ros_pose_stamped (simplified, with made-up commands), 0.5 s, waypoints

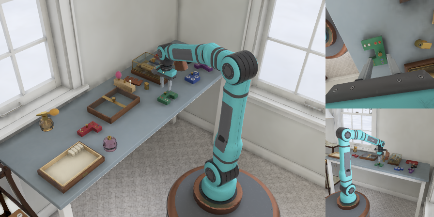R 583 47 838, -1 0 -100, 91 41 -1, 40. Base. Camera -862 846 1956, 70 -38 -61, -46 -89 2
pose: {position: {x: 0.5826, y: 0.0467, z: 0.8382}, orientation: {x: -0.541, y: -0.841, z: 0.002, w: 0.002}}
gripper: {position: 0.0399}
base: {forward: 0.0000, left: 0.0000, turn_left: 0.000}

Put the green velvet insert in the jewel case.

pose: {position: {x: 0.5836, y: 0.0471, z: 0.8023}, orientation: {x: -0.542, y: -0.841, z: 0.001, w: 0.000}}
gripper: {position: 0.0259}
base: {forward: 0.0000, left: -0.0001, turn_left: 0.000}
